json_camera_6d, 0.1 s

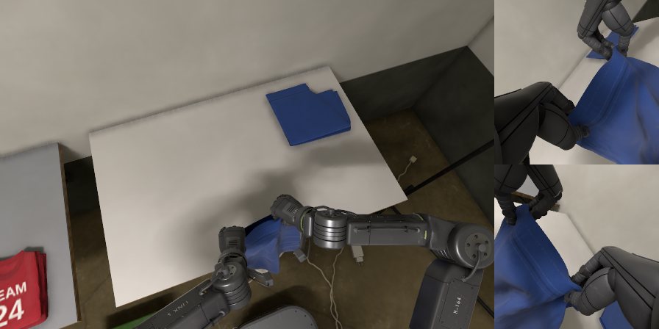R 85 145 806, -8 34 94, -74 -65 18, 1, tips 12 26 103, 18 39 104, 3 39 106, -11 38 102, -23 70 92. L -23 206 778, -1 32 95, 3 95 -32, 0, tips 14 -27 103, 18 -39 104, 3 -38 105, -10 -38 102, -24 -73 93. Base. Camera 1080, 1 -40 -92
{"right": {"position": [0.085, 0.145, 0.806], "rotation": [-0.672, 0.675, -0.305, -0.736, -0.653, 0.179], "gripper": 0.001, "thumb": [0.012, 0.026, 0.103], "index": [0.018, 0.039, 0.104], "middle": [0.003, 0.039, 0.106], "ring": [-0.011, 0.038, 0.102], "little": [-0.023, 0.070, 0.092]}, "left": {"position": [-0.023, 0.206, 0.778], "rotation": [1.000, -0.020, 0.021, 0.025, 0.948, -0.318], "gripper": 0.000, "thumb": [0.014, -0.027, 0.103], "index": [0.018, -0.039, 0.104], "middle": [0.003, -0.038, 0.105], "ring": [-0.010, -0.038, 0.102], "little": [-0.024, -0.073, 0.093]}, "base": [0.000, 0.000, 0.000]}

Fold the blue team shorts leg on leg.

{"right": {"position": [0.080, 0.136, 0.814], "rotation": [-0.679, 0.670, -0.299, -0.730, -0.660, 0.178], "gripper": 0.000, "thumb": [0.019, 0.065, 0.079], "index": [0.014, 0.015, 0.089], "middle": [0.005, 0.026, 0.097], "ring": [-0.011, 0.039, 0.102], "little": [-0.023, 0.070, 0.092]}, "left": {"position": [-0.028, 0.197, 0.787], "rotation": [0.999, -0.028, 0.024, 0.034, 0.947, -0.318], "gripper": 0.000, "thumb": [0.018, -0.065, 0.080], "index": [0.014, -0.015, 0.090], "middle": [0.005, -0.026, 0.097], "ring": [-0.011, -0.038, 0.102], "little": [-0.023, -0.073, 0.093]}, "base": [0.000, 0.000, 0.000]}
